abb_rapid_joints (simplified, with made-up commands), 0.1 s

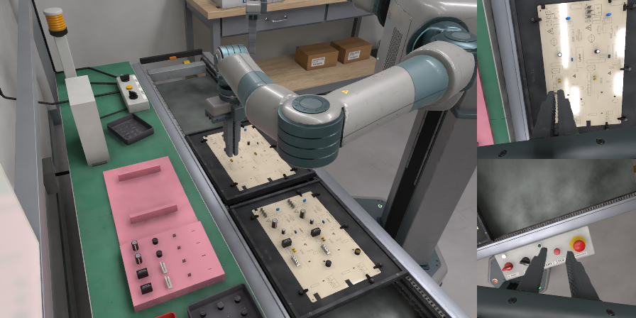R joints 93 52 -80 119 -82 99 -112, 516 -257 152, 0 0 -100, 2 -100 0, 36. L joints 88 44 -92 114 -93 87 12, 552 212 45, 0 0 -100, -85 -53 0, 6. Torso joints 616. Base. Camera 491 1034 662, 4 -79 -62, -100 -6 1
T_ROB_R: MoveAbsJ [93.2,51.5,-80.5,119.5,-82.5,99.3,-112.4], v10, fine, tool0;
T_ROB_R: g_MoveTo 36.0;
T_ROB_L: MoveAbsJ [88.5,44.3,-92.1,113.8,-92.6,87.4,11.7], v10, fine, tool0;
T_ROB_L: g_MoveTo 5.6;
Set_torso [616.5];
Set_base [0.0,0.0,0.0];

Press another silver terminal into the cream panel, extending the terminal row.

T_ROB_R: MoveAbsJ [93.1,51.6,-80.5,119.5,-82.5,99.2,-112.4], v10, fine, tool0;
T_ROB_L: MoveAbsJ [87.6,35.3,-91.7,112.2,-93.2,87.9,19.6], v400, fine, tool0;
T_ROB_L: g_MoveTo 0.2;
Set_base [-0.1,0.0,0.0];
